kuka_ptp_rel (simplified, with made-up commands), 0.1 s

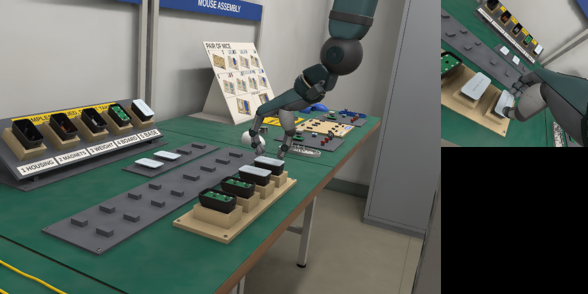R joints 96 44 129 -30 0, 28 -453 75, 0 1 -100, -10 -100 -1, 32, tips 15 24 124, 24 70 125, 7 71 125. Torso joints 730. Base. Camera 812 -168 310, -85 -44 -28, -48 88 8

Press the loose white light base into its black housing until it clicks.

GRIP(33.1)
